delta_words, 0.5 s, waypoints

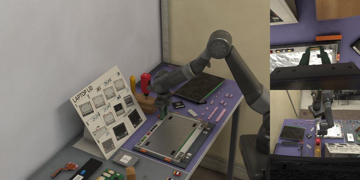R 78 1107 1552, 0 100 0, 54 0 84, 29. Base. Camera 1142, -4 52 86, 100 7 0

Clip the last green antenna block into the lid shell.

R down 3 away 1 close 29 B500500500
